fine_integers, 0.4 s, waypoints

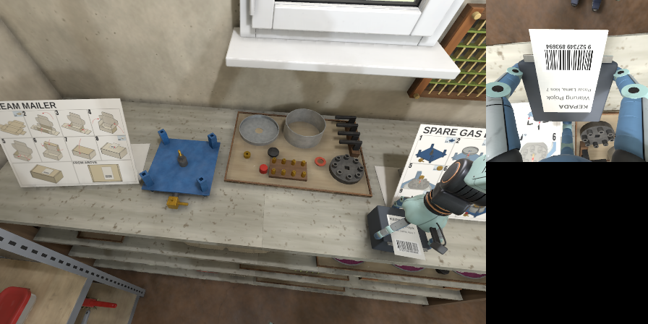R 415 -111 903, 0 0 -100, 35 94 0, 124, tips 0 -74 147, 61 41 148, -53 31 148. Base. Camera 41 234 1545, 56 20 -81, 33 -94 0
41457,-11105,90256,-5521,-30892,-55,12354,0,-7405,14741,6101,4059,14752,-5341,3147,14807,0,0,0

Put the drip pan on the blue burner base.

42371,-16347,90897,-5563,-30932,14,10901,0,-3064,14828,697,381,13966,-340,242,13470,-18,2,0
